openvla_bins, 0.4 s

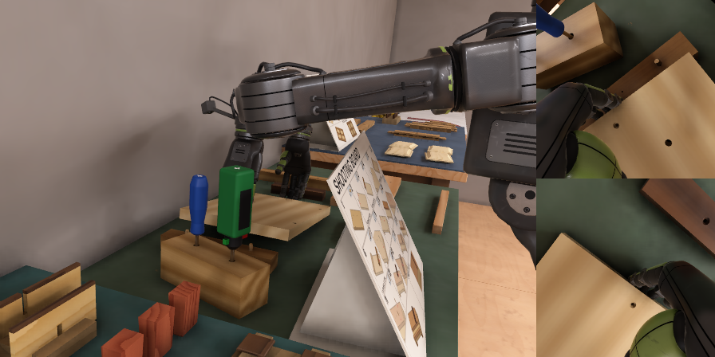R 35 20 1257, -32 73 -60, 14 67 73, 96, tips 15 -12 123, 21 110 122, 4 112 124, -13 109 121, -27 101 104. L -60 49 1000, 9 80 60, 36 -59 73, 96, tips 15 12 123, 21 -111 122, 4 -112 124, -13 -110 121, -28 -104 102. Base. Camera 408, 7 -96 -26

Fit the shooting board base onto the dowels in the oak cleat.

113 129 120 129 127 127 246 128 128 128 128 125 128 129 125 128 128 127 128 128 128 128 114 130 121 128 128 127 243 128 128 128 127 131 128 128 132 128 128 130 129 128 128 128 128 128 128
